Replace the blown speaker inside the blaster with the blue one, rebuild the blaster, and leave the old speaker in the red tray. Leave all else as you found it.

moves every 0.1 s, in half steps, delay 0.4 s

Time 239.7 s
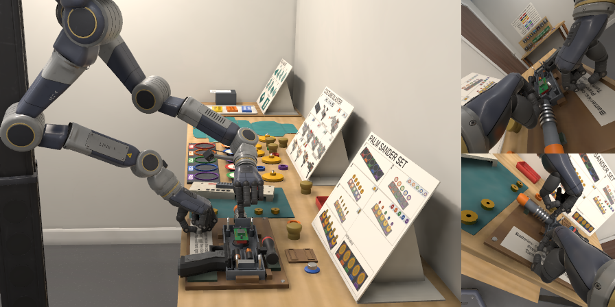C516 R482655604508600500600492504001t519537605i518560608m507545562r490543556l478542551e383578578 L510643608502592461497539592000t521456580i518454624m506456574r490460566l478461559e445575667

Rt500495501i500504499 Li499508496
R500502500
Rt500496500i500502500m500499504r500499502l500499501 Li498508496
Li498506497
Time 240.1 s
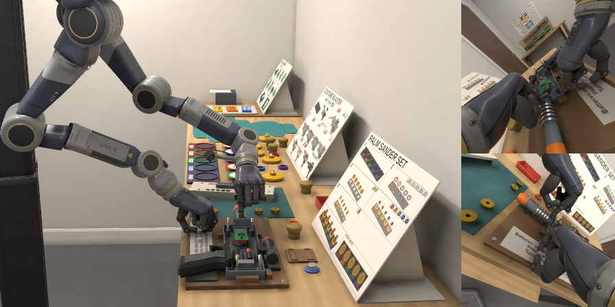C516 R482655603508600500600492504003t519536605i518561608m507545562r490543556l478542551e383578578 L511643608502592461496539592000t521456580i521455624m506456574r490460566l478461559e445574667

Li499507496
Rr500500502l500500502 Li500505497
Rr500499502 Li500506497
Li500505498
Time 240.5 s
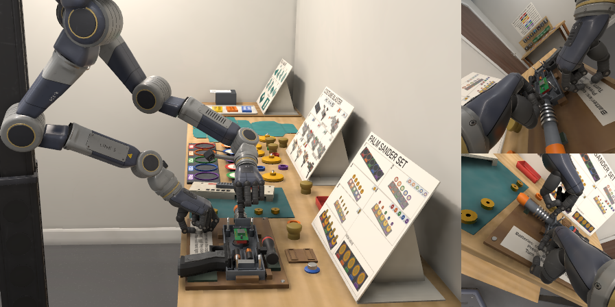C516 R482655603508600500600492504009t519531606i518564608m507544566r490543558l478541552e383578578 L510643607502592461496539592000t521456580i518455623m506456574r490460566l478461559e445575667

hold
Rt499500500 Li501507497
Li501508496
R504502500 Li501509496
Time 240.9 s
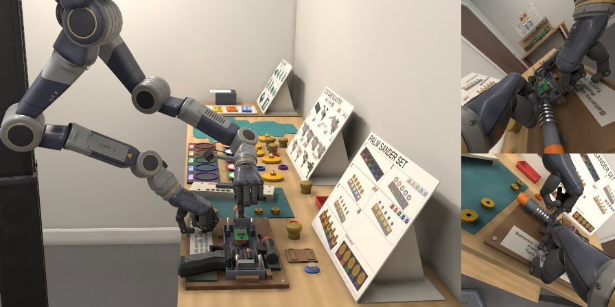C516 R482655603508600500600492504009t519530606i518564608m507544566r490542560l478541553e383578578 L510643607502592461497539592000t521456580i518455623m506456574r490460566l478461559e445575667

Li502509496
hold
Rt501500500 Li502510495
hold
R502500500 L490530506
R502492500 L494524506i502510495
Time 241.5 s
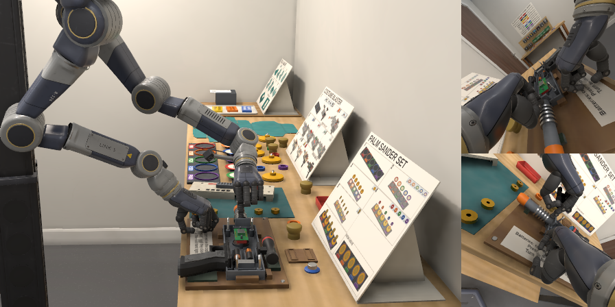C516 R482655603508600500600492504009t518530606i518564608m507544566r490542560l478541553e383578578 L510643607502592461496539592000t521456580i518455623m506456574r490460566l478461559e445575667

R504482500t499499500i499501500m500499502r500500501l501500501 L494516508
R504470500t499498500m500499505r500500502l501498503 L496508508
R506456498m500500505r500500503l501499504 L494502506
R524438486498502504500t499499501m500500505r500500503l500499504 L494494504
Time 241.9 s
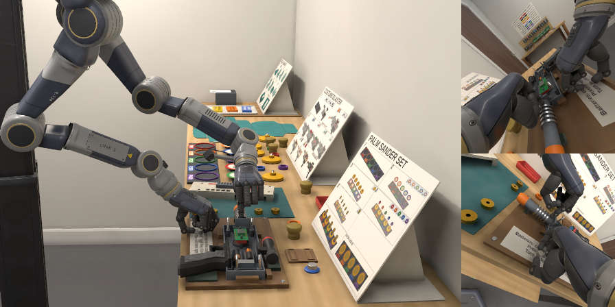C516 R482654603508600501600492504009t519530606i518564608m507544566r490542560l478541553e383578578 L510643607502592461497539592000t521456580i518456623m506456574r490460566l478461559e445575668

R546424472498502506500 L494486504
R570442456500500506500m500500502r500500502l500500502 L496476504500498500500
R586472444500498508500m500500501 L496464502500496500500i498495503
R586494446 L496440506498490500500i498491505e464524526
